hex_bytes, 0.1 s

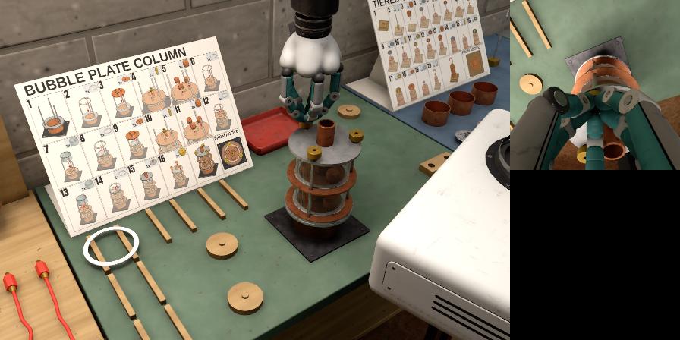R 94 448 773, 0 100 0, 74 0 -67, 9, tips 0 -13 146, 13 -4 147, 8 10 147, -7 10 146, -13 -4 147. Base. Camera 679, 0 60 80, 100 0 0

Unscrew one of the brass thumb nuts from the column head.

80080580E802801614F11800800800800800800800800800800800800800800800800800800
